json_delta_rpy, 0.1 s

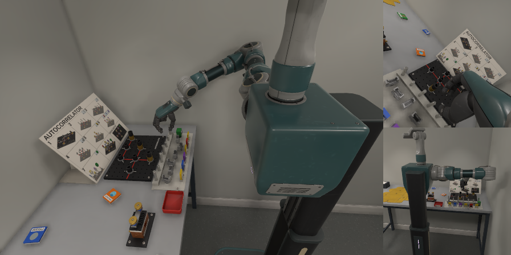R 415 -327 188, 7 -3 -100, 96 28 6, 26, tips 15 26 124, 23 67 125, 6 67 125, -10 40 66, -22 39 60. Base. Camera 207 386 698, 10 -81 -57, -99 -9 -5

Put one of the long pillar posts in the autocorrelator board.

{"arm": {"position": {"x": -2.4, "y": -0.1, "z": -0.9}, "rotation": {"roll": -0.1, "pitch": 0.4, "yaw": -0.6}}}
